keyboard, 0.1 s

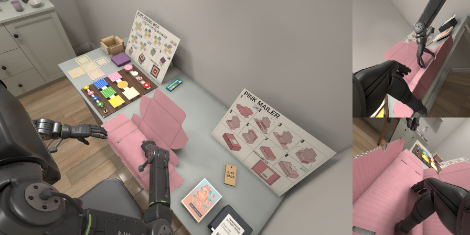R -96 845 357, -1 100 3, -52 -4 85, 81, tips 14 -10 102, 18 89 104, 4 89 105, -11 90 102, -24 88 86. L -326 764 387, 41 91 8, -89 42 -19, 81, tips 11 10 103, 18 -88 105, 3 -89 105, -11 -90 102, -24 -88 86. Base. Camera 858, 4 82 57, 100 -5 0

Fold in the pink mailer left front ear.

R> x9 L> a9 f4 s2 k1 q3 j2
